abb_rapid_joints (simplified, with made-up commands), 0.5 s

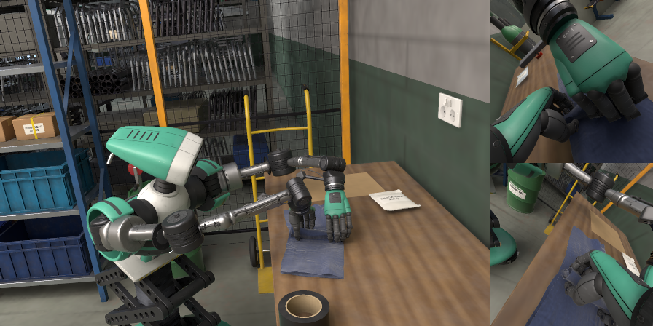R joints 122 -6 -81 45 126 -88 -67, 558 152 15, -1 1 -100, -52 85 1, 12, tips 16 39 121, 21 65 124, 4 67 124, -12 66 122, -28 66 109. L joints 125 53 -88 82 114 -69 -30, 648 204 15, 1 -1 -100, -52 85 -2, 14, tips 16 -37 122, 21 -65 124, 4 -67 124, -13 -65 122, -28 -67 109. Torso joints 66. Camera 1200 -800 642, -62 72 -31, 77 63 -10
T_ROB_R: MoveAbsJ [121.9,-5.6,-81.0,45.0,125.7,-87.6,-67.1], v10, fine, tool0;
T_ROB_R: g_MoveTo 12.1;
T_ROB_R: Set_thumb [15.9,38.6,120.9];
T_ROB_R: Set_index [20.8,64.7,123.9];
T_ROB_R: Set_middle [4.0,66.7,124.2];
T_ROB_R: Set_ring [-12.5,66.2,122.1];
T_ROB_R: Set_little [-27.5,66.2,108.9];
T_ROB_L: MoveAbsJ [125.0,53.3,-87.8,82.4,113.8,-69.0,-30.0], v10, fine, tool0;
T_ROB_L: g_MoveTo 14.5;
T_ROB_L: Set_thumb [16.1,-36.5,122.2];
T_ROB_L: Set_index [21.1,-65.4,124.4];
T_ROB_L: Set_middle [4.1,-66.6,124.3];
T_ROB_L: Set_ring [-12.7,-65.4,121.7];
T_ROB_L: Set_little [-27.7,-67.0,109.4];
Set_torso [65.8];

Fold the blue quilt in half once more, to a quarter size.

T_ROB_R: MoveAbsJ [121.5,-6.5,-81.5,43.4,125.2,-87.9,-67.8], v20, fine, tool0;
T_ROB_R: g_MoveTo 0.6;
T_ROB_R: Set_thumb [16.9,52.0,116.4];
T_ROB_R: Set_index [20.8,54.1,121.9];
T_ROB_R: Set_middle [3.9,60.6,123.2];
T_ROB_R: Set_ring [-12.6,61.5,121.4];
T_ROB_R: Set_little [-27.5,63.8,108.9];
T_ROB_L: MoveAbsJ [124.4,53.0,-88.3,81.7,113.6,-69.1,-30.5], v20, fine, tool0;
T_ROB_L: g_MoveTo 0.0;
T_ROB_L: Set_thumb [17.2,-54.3,115.2];
T_ROB_L: Set_index [20.5,-52.9,121.3];
T_ROB_L: Set_middle [4.1,-60.0,122.9];
T_ROB_L: Set_ring [-12.7,-60.9,121.7];
T_ROB_L: Set_little [-27.8,-62.9,109.4];
Set_torso [64.5];
